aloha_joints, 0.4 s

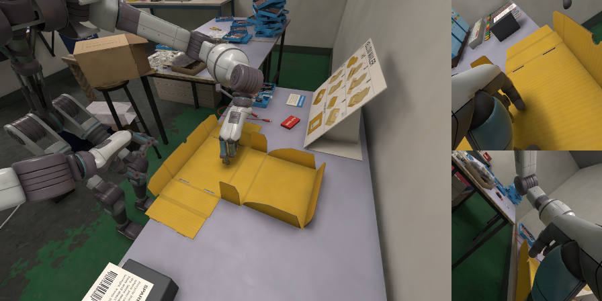R joints 82 75 -86 133 119 -15 -80, 474 -102 88, 30 45 -84, -3 88 47, 61, tips 21 2 153, 21 113 155, 8 54 93. L joints 79 40 -61 96 87 -66 -45, 689 68 18, 1 -1 -100, -3 100 -1, 41, tips 22 -17 147, 22 -102 149, 9 -54 93. Torso joints 430. Base. Camera 878 -413 533, -29 66 -70, 93 36 -5
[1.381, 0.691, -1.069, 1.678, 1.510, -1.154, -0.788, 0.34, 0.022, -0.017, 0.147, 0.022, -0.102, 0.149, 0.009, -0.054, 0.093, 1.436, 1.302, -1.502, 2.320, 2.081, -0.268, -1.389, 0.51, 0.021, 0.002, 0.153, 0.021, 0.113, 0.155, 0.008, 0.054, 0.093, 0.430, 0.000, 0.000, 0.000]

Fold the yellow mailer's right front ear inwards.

[1.369, 0.683, -1.075, 1.655, 1.517, -1.150, -0.813, 0.22, 0.021, -0.020, 0.147, 0.023, -0.096, 0.150, 0.009, -0.054, 0.093, 1.094, 1.292, -1.214, 2.264, 2.512, -0.307, -2.018, 0.51, 0.021, 0.002, 0.153, 0.021, 0.113, 0.155, 0.008, 0.055, 0.093, 0.427, 0.000, 0.000, 0.000]
